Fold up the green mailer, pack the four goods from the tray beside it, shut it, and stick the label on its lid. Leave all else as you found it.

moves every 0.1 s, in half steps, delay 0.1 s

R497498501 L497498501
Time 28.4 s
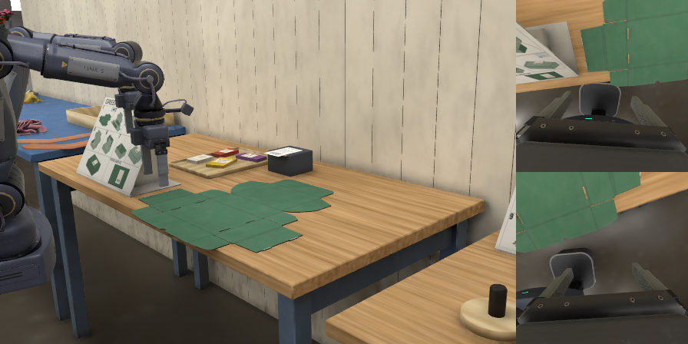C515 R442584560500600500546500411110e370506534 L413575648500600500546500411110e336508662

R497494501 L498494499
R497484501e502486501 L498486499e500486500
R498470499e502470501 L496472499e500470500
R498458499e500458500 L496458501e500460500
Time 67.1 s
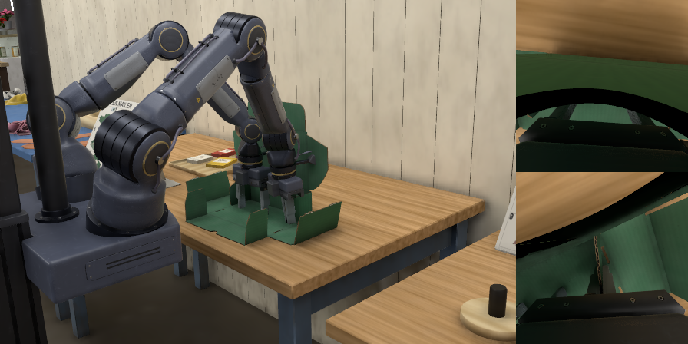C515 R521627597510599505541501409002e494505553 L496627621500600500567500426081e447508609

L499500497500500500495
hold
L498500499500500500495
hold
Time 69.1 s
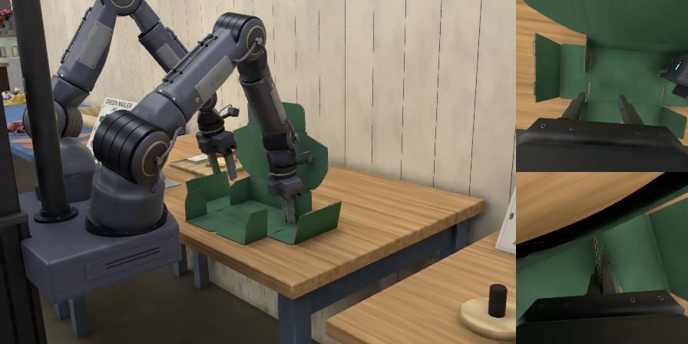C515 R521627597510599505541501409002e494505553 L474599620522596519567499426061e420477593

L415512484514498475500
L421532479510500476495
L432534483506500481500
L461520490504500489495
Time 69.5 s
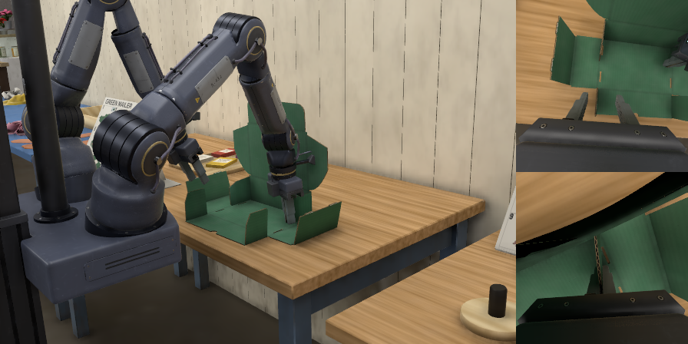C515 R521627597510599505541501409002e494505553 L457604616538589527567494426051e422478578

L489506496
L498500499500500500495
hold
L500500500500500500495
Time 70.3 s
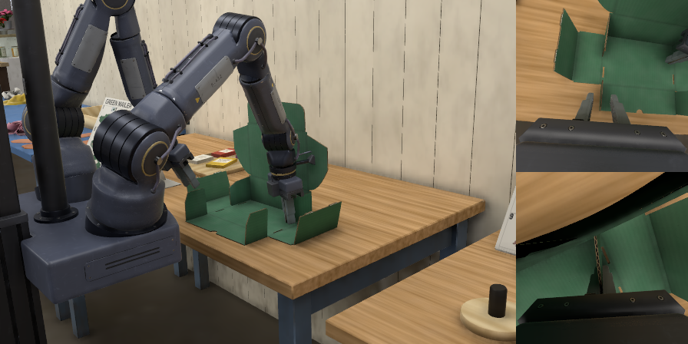C515 R521627597510599505541501409002e494505553 L456604615539588527567493426031e424478577

L501524498
L503550497499498502500
L503554497
L501542498
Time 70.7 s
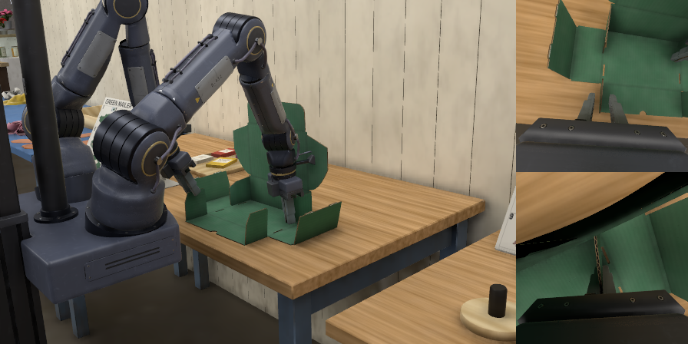C515 R521627597510599505541501409002e494505553 L457613615538588527568493427026e434486576

L498522499
hold
L498500499
L498500499500500500495
hold
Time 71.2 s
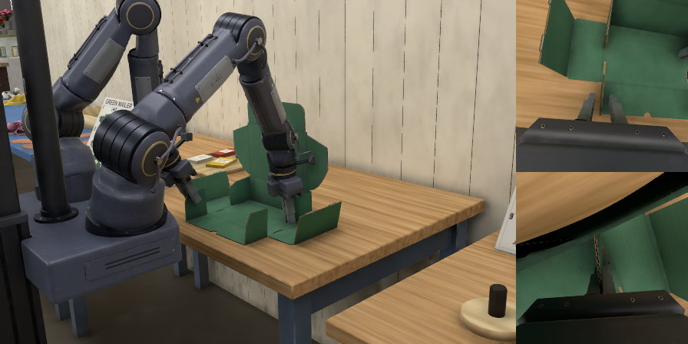C515 R521627597510599505541501409002e494505553 L456616615538588527568493427026e438489576

hold
L498498499500500500495
hold
L498500499500500500495
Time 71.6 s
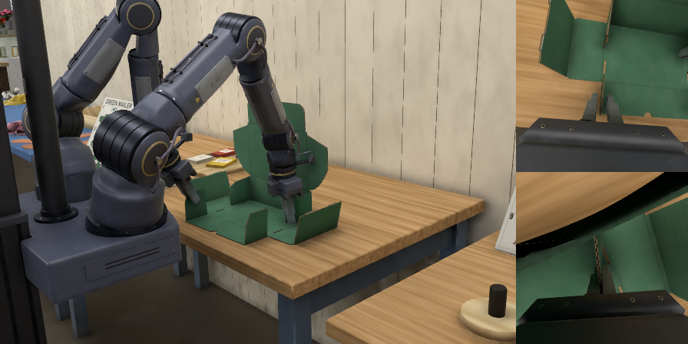C515 R521627597510599505541501409002e494505553 L456615615538588527568493427016e438489576

L500500500
L500500500500500500497
hold
L498498499500500500497
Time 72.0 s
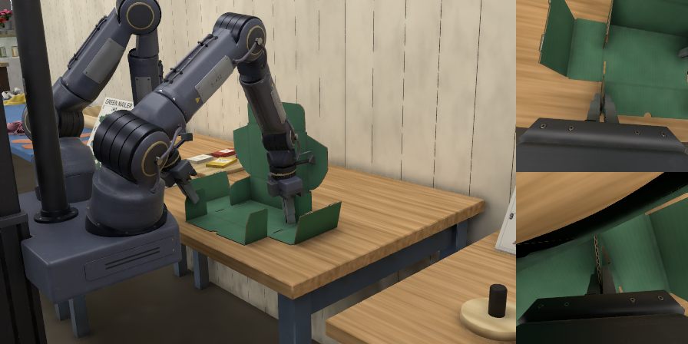C515 R521627597510599505541501409002e494505553 L456616615538588527568493427006e438489576

hold
hold
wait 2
L513488512502498501505
L528478524504496501500
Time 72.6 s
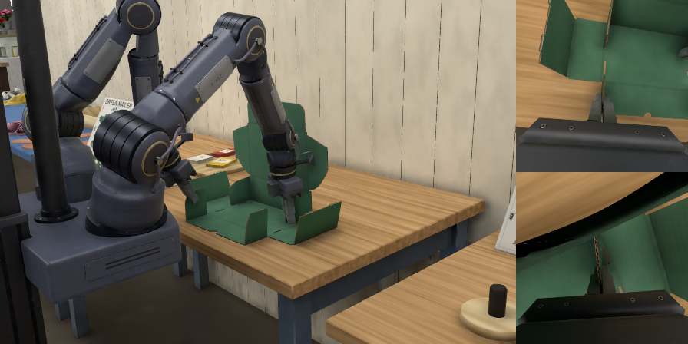C515 R521627597510599505541501409002e494505553 L456616615538589527568494427002e437488577

L540476532501496503500
L545482531496496505500
L542492528488498513500
L540496527482498517505
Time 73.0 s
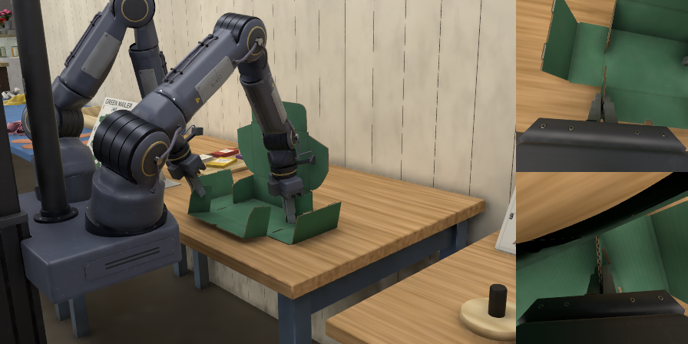C515 R522627597510599506539501408003e494506553 L462613621529592526569499428004e431484588

L540500527479498521500
L539506529478498523500
R490516497500496500505 L535516528476498522505
L530522524476498522500
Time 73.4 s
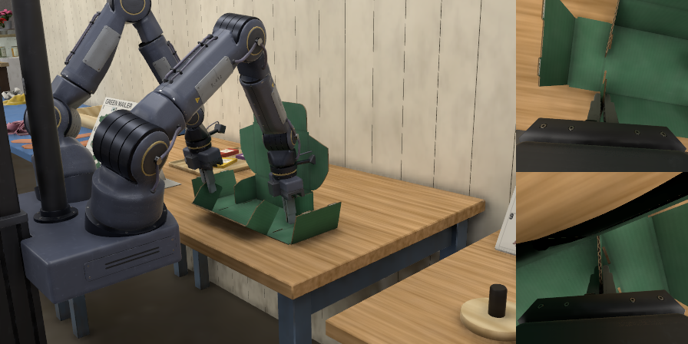C515 R522627597511599505539501408003e495506553 L469612627510599511569501428005e426487612

L525528520476498524500
L522534517476496524500e529568561
L519540514481496521500e533570548
L515546511486498517500
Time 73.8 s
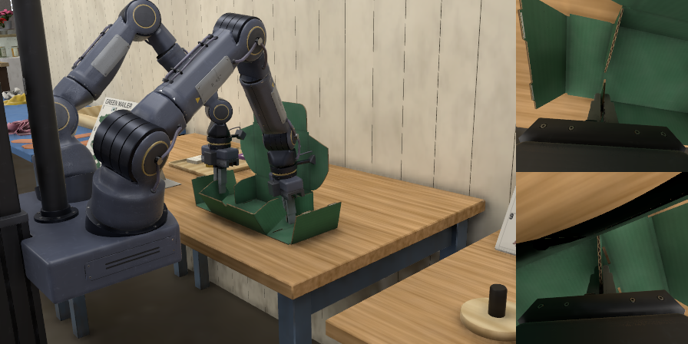C515 R522627597511599505539501408003e494505553 L474617632492599493570501428004e431500625

L507550504493500508505
R491516495501496498500 L499548497
R494510494504496489500 L495536494
R496506492507496477500 L494520494501498498500
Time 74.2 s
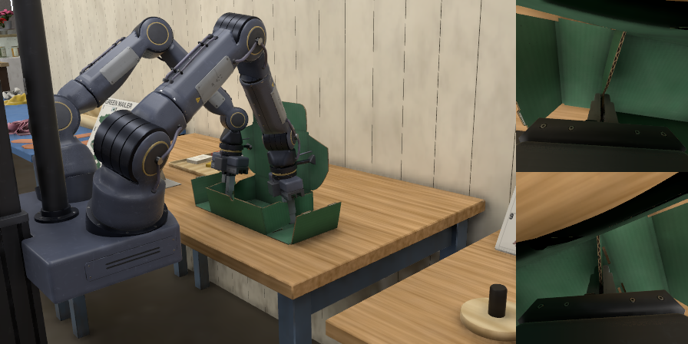C515 R521627598511599506540501408003e493505554 L477624634486598488569501428004e435507628

R500506494512496468500
R501506496515496465500
R503508497515496467500 L499506496502498501505
R503510499512498468500
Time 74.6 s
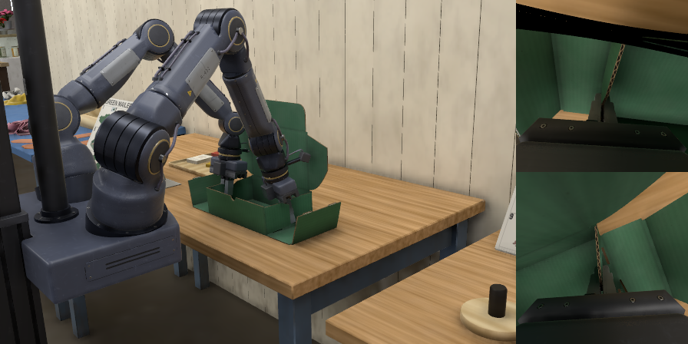C515 R521627597530594514540501409003e476502564 L476625633487598488570501428003e435507628

R503510499508500480500
L501506496503498499519
hold
R501512496505500491500
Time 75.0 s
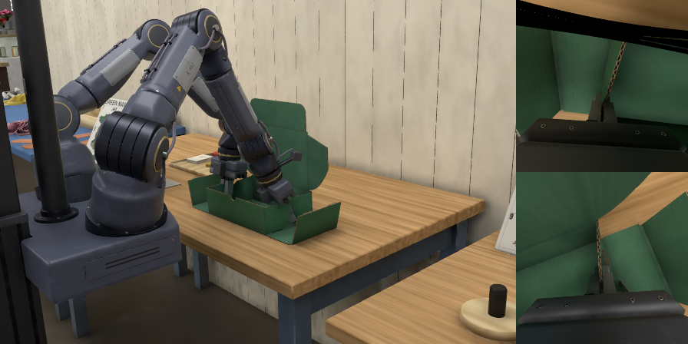C515 R522626597538591517541499409003e470503567 L476625633487598488570500428003e435507628

hold
L499500497502500501500
hold
hold
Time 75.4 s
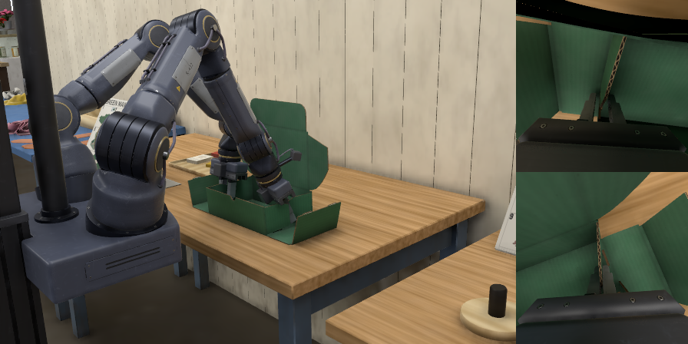C515 R522626597538591517542499409003e469503568 L476626633487598488570501429022e435508627

hold
L500454500
L499412502501500498526
L491394508507504492500
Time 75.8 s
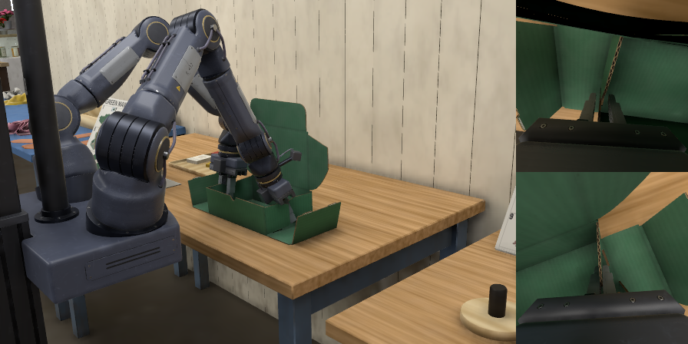C515 R522626597538591517542499409003e469503568 L476617633487599489570501429022e431501626

L479406519513506485500
L463430545513506485500
L446464571509502490500
L435486587506500494500
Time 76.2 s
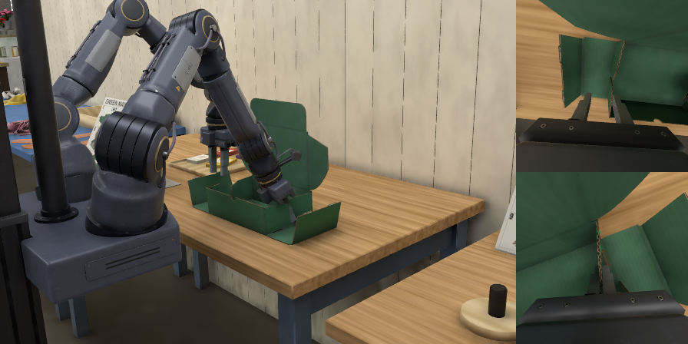C515 R522626597538591517542499409002e469503568 L469602643496600498568501426048e417489625

L436496585506500494500
L438510583
L445528575
L462560555
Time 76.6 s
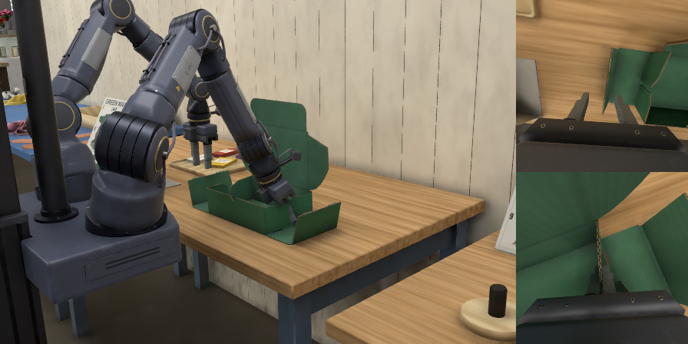C515 R522626597538591517542499409002e469503568 L456604660499600500568500426048e409490631

L481580528
L494556506
L499518497
hold
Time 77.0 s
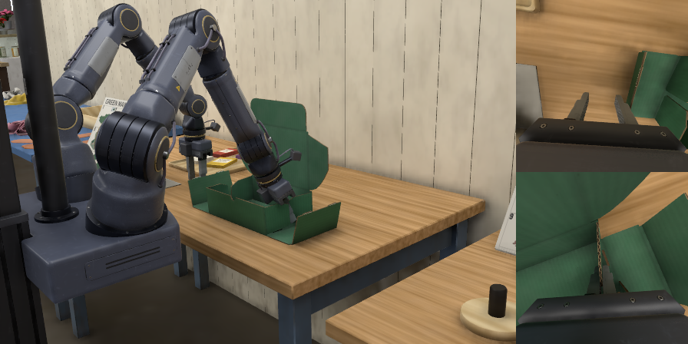C515 R522626597538591517542499409002e469503568 L453616664499600500568500426048e412496636

hold
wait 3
L501498496
hold
hold
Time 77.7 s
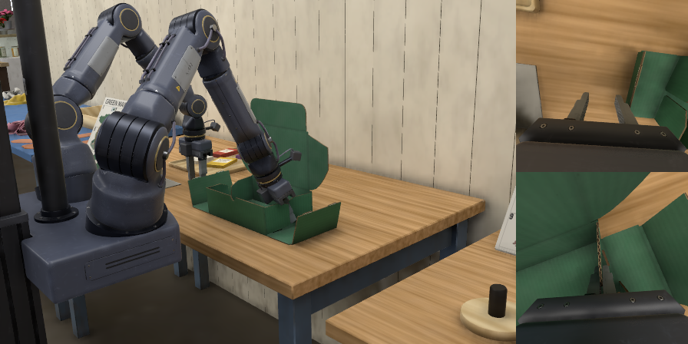C515 R522626597538591517542499409002e469503568 L453615664499600500568501426048e412496636

hold
L501500498e491506510
Le476512524
Le465516531
Le462518534
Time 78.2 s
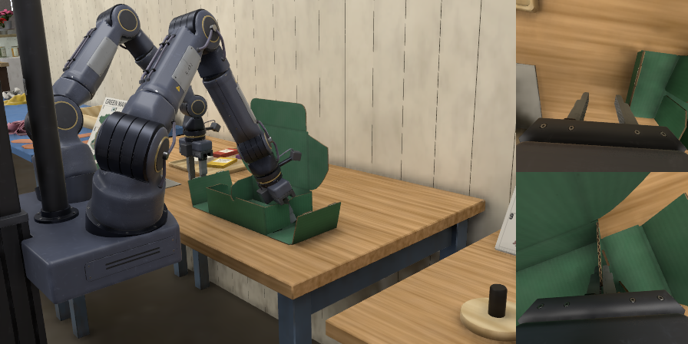C515 R522626597538591517542499409002e469503568 L453616664499600500568501426048e408498640

Le462522534
Le462524534
Le462528534
Le460532534
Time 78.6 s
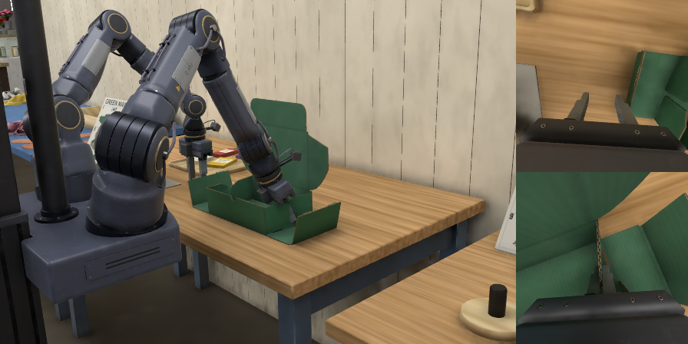C515 R522626597538591517542499409002e469503568 L453616664499600500568501426048e399503647

Le460536534
Le463540532
Le463544532
Le463548530
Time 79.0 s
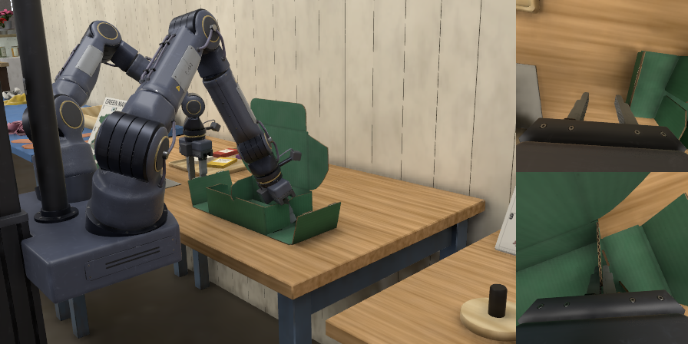C515 R522626597538591517542499409002e469503568 L453616664499600500568501426048e391511654

Le469542524
hold
hold
hold
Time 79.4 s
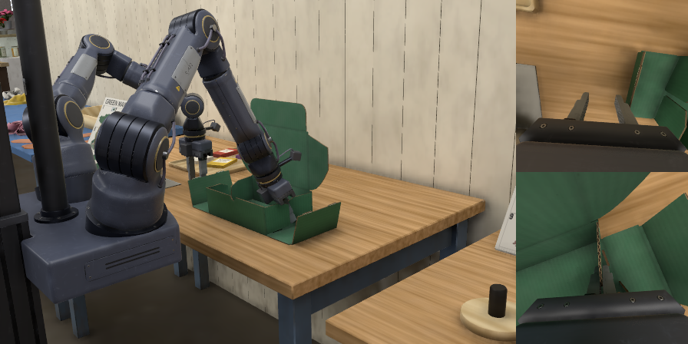C515 R522626597538591517542499409002e469503568 L453616664499600500568501426048e387516657

L515520498500504500500
L528542498501508498500
L528554490
L522550482e528542511
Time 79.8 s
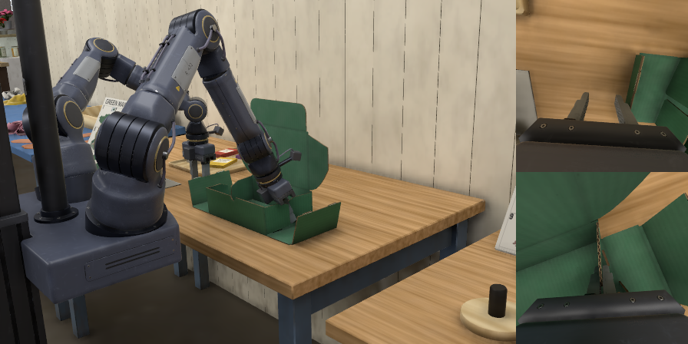C515 R522626597539591517542499409003e469503568 L457622664500600500565500424048e392522659

L517532478500502500500e521530507
L512512481
L512502483
L512500483499500497500
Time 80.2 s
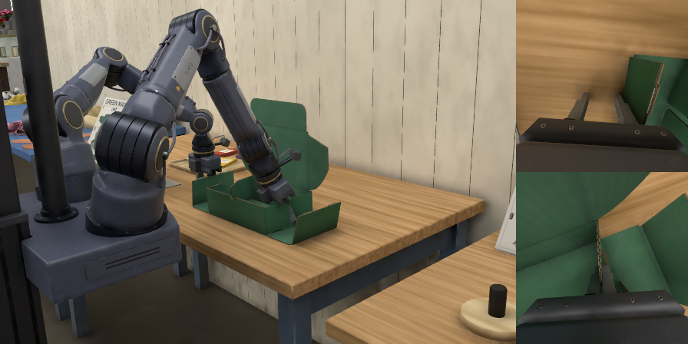C515 R522626597539591517542499409003e469503568 L460628660500600500565500424048e395525659

L511486485492500493500
L511468485481500486500
L514460481477500480500
L515462478477500480500
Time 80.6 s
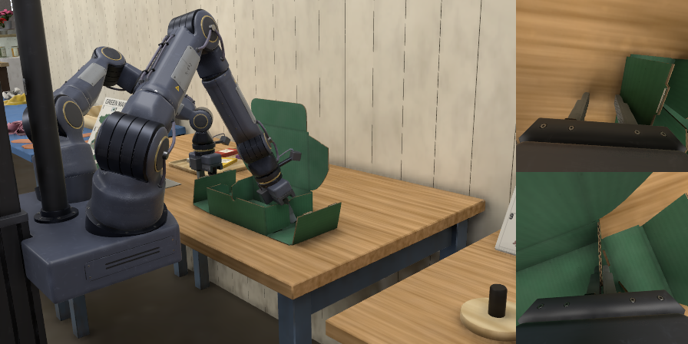C515 R522626597539591517541499409003e469503568 L462624659506600493565490424046e390525660

L521468473474502477500
L521476473470502474500
L525480468469500473500e458548514
L532480460470500474500e467554513
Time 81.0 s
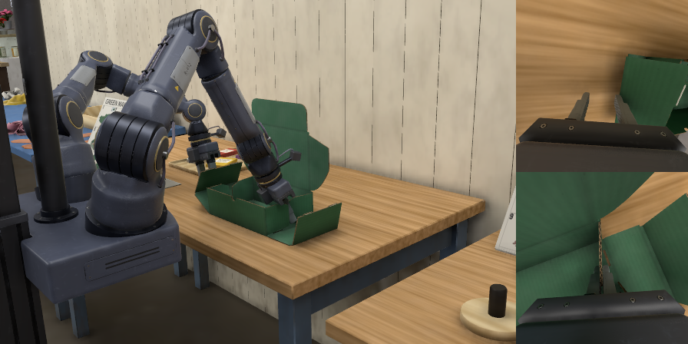C515 R522626597539590516541498409003e469503568 L465618655522594474561466428047e380531662

L538482453474500477500
L538484451480500483500
L532476460490500493500
L523468467
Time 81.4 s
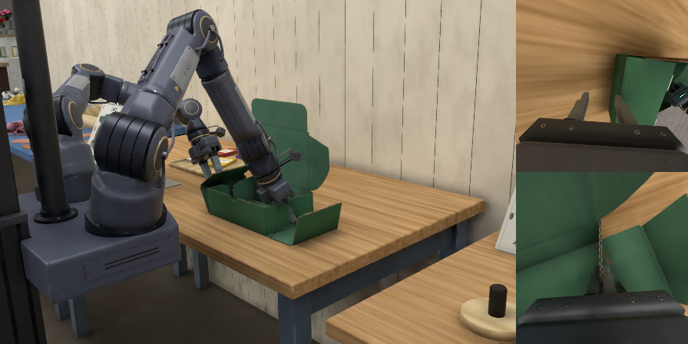C515 R522626597539590516541498409003e468504568 L472613647535584459554446436048e378537663

L528472463
L538486453
L541498450e542500499
L540502452504500499500e543498497
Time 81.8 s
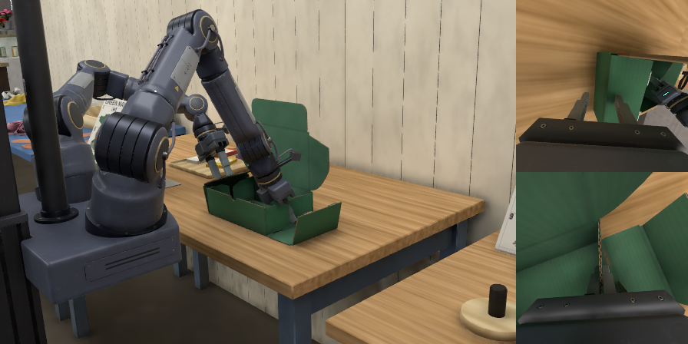C515 R522626597539590516541499409003e468503568 L479609639535584459554446436048e385534663

L528506471518500502500e541474490
L516508490529498503500
L507504498521498500500
hold
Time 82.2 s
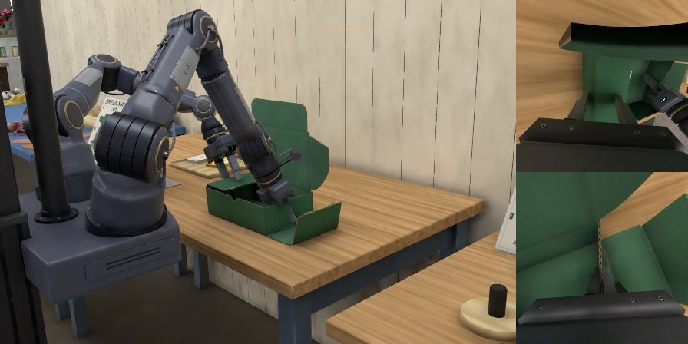C515 R522626597540590516541499409003e468504568 L484610634534589470555455430048e392527660

hold
L500498500
hold
L503502499510498501496
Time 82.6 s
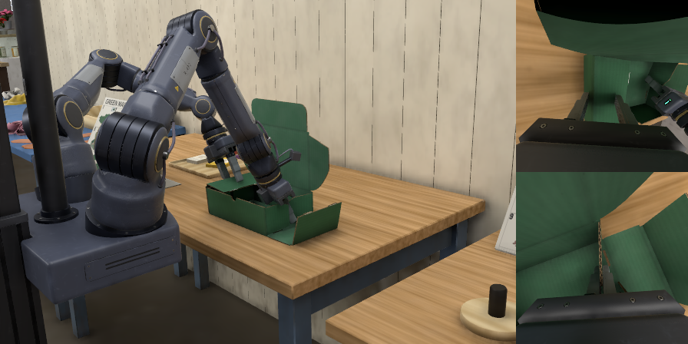C515 R522626597540590516541498409003e468504568 L484610635535589472555456429048e392527660

L508506500524498503500
L510510501534496504500
L509512505539494502500
L506514506537494501500
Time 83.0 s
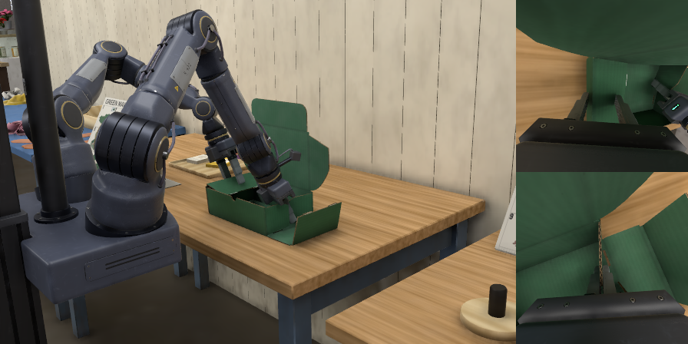C515 R522626597540590516541498409003e468504568 L485612635533594489558471424045e401516654

L508516507537492501493e561460458
L508520507538490499496e563474461
L508524507538490499500
L503522511530492499488
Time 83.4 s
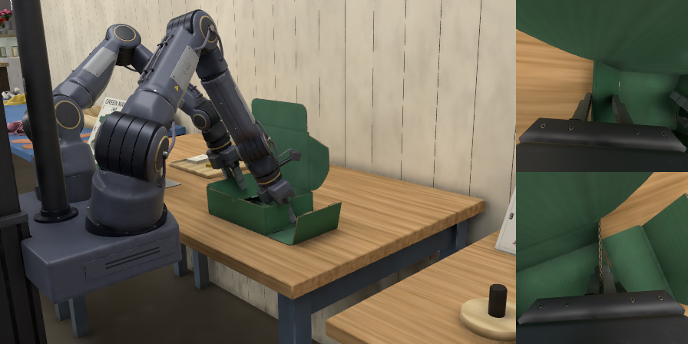C515 R522626597540590516541498409003e468504569 L487616637533593517563492422037e414509646

L496520511
R501512504 L490518512504498499473
R504512508506498494500 L487518515
R508510509507498492500 L488522513
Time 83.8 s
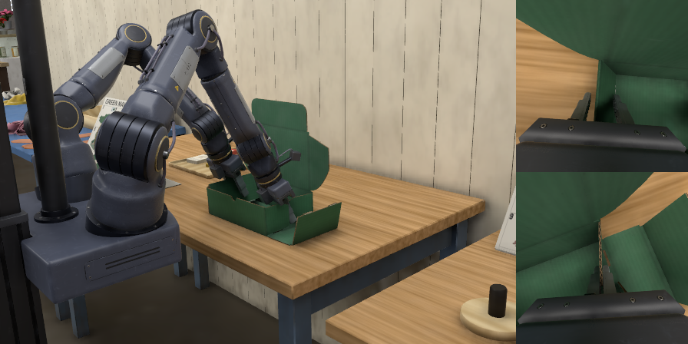C515 R522626597539590517541499409003e468504569 L487619639533590527564499424030e417511645

R511510505507500490500 L491524510
R510510507 L497522503499500502492
R511510505
R511510505507502492500 L501518498
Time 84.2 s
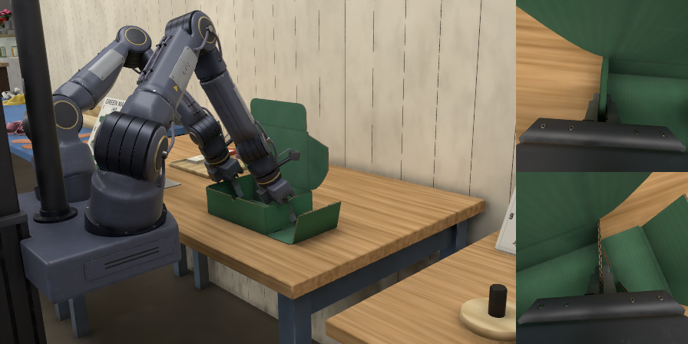C515 R522626598540590517542498409003e467504569 L485622641533590528565500424009e417512646

L501526498
L501534498
L499540497
L499540497497502501503
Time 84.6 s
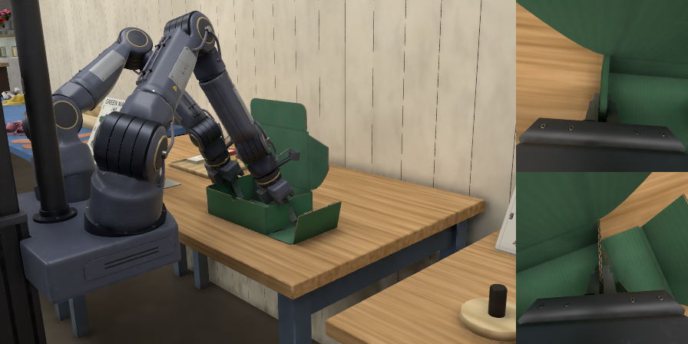C515 R523626598541589517542498409003e467505570 L485624641533590529566500425009e418514646

R509508505507500490500 L499538497497502501497
R511508505508500488500 L499536497497504501506
L501534498
L501536498
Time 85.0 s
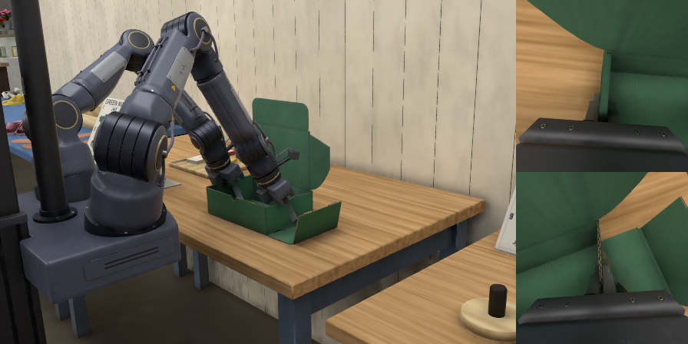C515 R523626598543588518542498409003e464505571 L485625641532591528566500425009e419515646

hold
hold
hold
R505508504504500495510 L501528504506500495485
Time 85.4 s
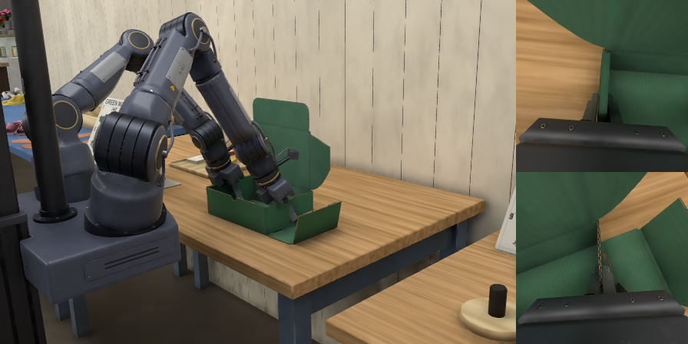C515 R523626598543588518542498409003e464505571 L485626640531592525565499424015e419515646

R502504501503500497509 L501522504
R500502500503500497500 L501518504
R497496497502500501500 L501514504
R495482496505498512500
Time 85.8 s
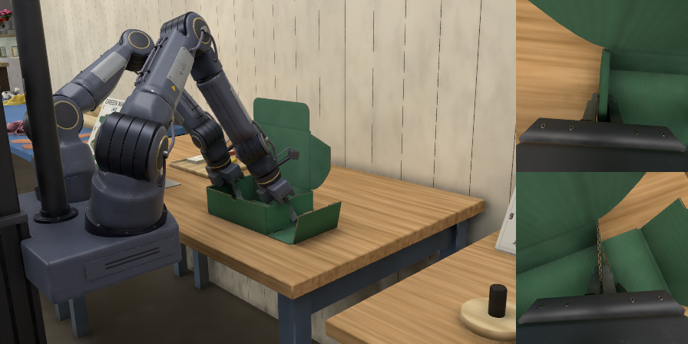C515 R523625598543588518542498409013e465504570 L485626640530592526565500424009e418514646

R497460495507496523503
R503442490502490526500
R508434488493482523512
R512434483486476517500
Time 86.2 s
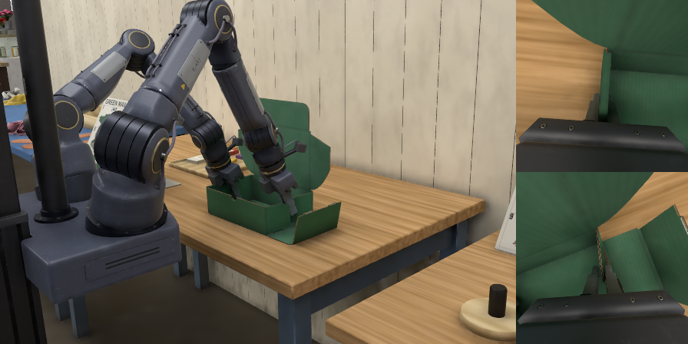C515 R523617597528594520546506411013e485493549 L485626640530592526565500424009e418514646

R515436473483474514528
R519440458481474513500
R527444441484476512500
R535456427488486513500
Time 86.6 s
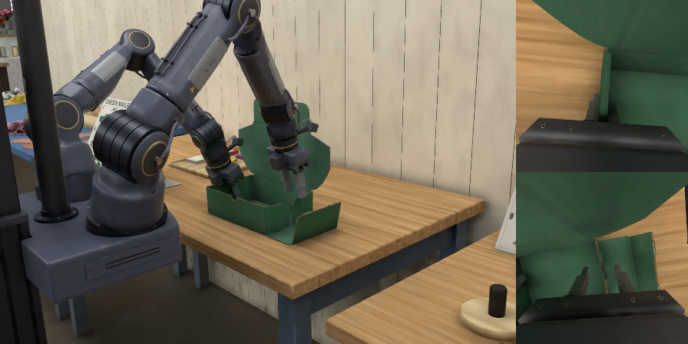C515 R526604590515598512561501421048e494489531 L485626640530592525565500424009e418514646

R543470417488496513500
R548492414490500512500
R554510414491500510500
R554528421491500510500
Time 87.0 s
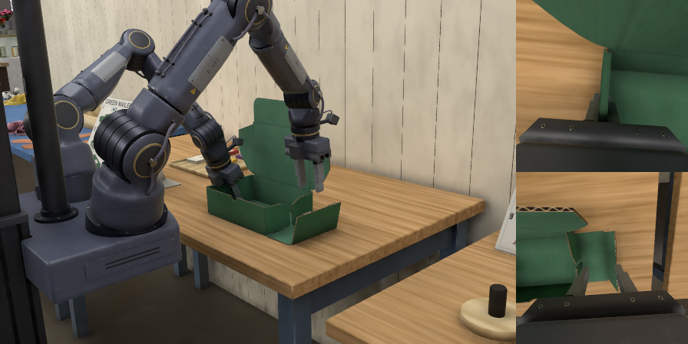C515 R536599572506600505565500424048e500489520 L485626640530592525565500424009e418514646

R549544431493500508500
R533568456496500505500
R515584479497500501500
R502558494
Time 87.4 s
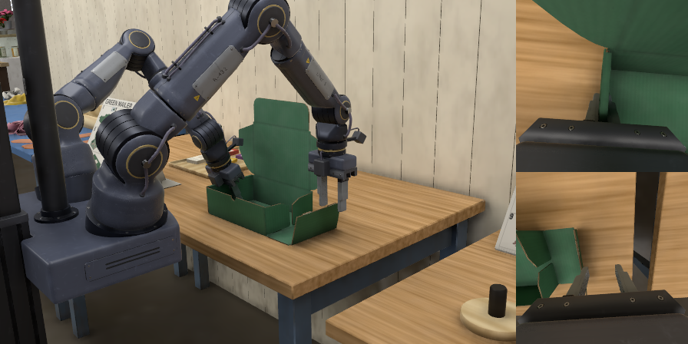C515 R545610560500600501565501424048e508498519 L485626640530592525564500424009e418514646

R498522499
hold
hold
R493520510e510516507
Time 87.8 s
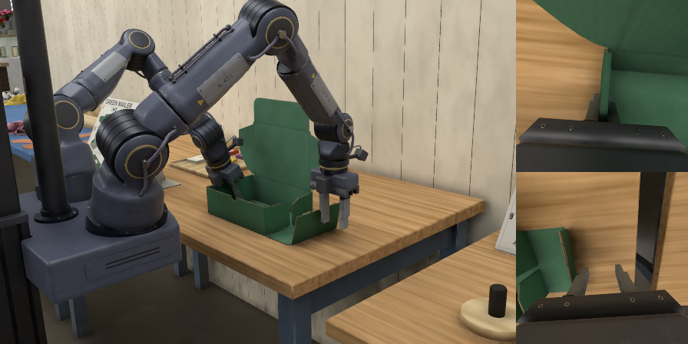C515 R545616560500600500565500424048e509499520 L485626640530592525564500424009e418514646

R486542517
R483554520499500502500
R483550522
R483530520
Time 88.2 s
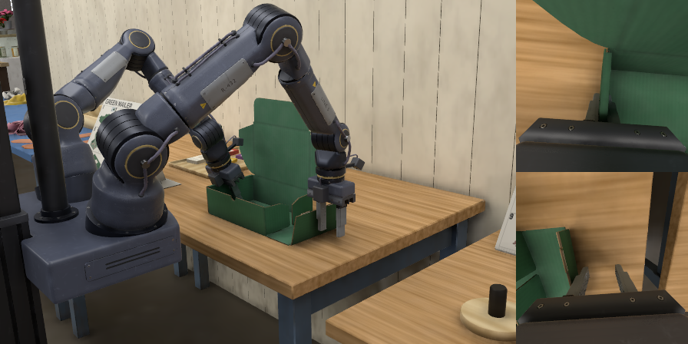C515 R543625563500600500565500424048e512506525 L485626640530592525564500424009e418514646

R484512516
R485502514
R485500514
R486486512508500507500
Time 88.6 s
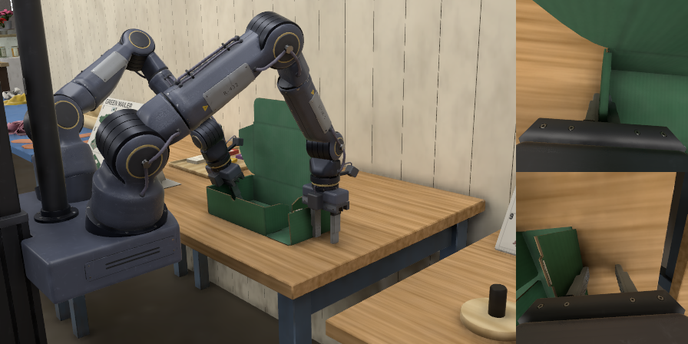C515 R540627566500600500565500424047e511506528 L485626640530592525564500424009e418514646

R486472512519500514500
R484462516523500520500
R478462523525498520500
R475468526528498524500
